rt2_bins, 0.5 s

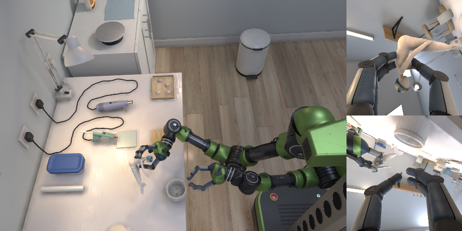R 12 640 888, -18 96 -21, -86 -26 -44, 9, tips 0 -14 145, 12 12 146, -12 12 146. L 95 853 921, -62 68 39, -72 -30 -63, 24, tips 0 20 145, 12 -22 146, -12 -21 146. Camera -463 649 2061, 57 5 -82, 0 -100 -6

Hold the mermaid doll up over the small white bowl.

0 129 131 139 129 124 128 237 128 128 128 128 128 128 128 128 128 103 94 127 189 102 148 236 128 128 128 128 128 128 128 128 128
